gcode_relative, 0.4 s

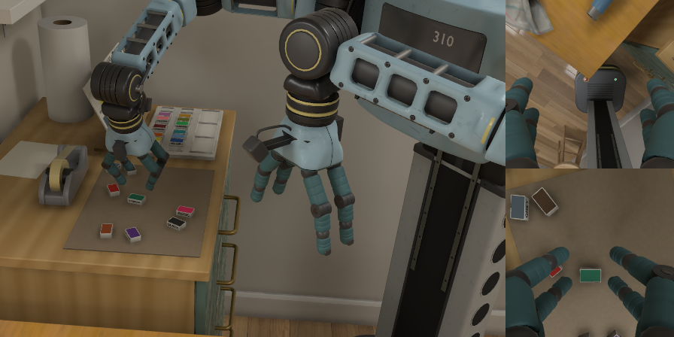R 432 -360 854, -24 -19 -95, -63 78 0, 40, tips 19 -28 131, 19 28 131, -19 28 131, -19 -28 131. L 431 93 1027, 0 0 -100, 0 -100 0, 112, tips 19 66 131, 19 -66 131, -19 -66 131, -19 66 131. Base. Camera 872 551 1446, -54 -68 -49, -80 59 6

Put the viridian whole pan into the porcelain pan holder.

T1 G91 G1 X-0.7 Y0.1 Z-23.6 A0.0 B0.0 C0.0 S40.5
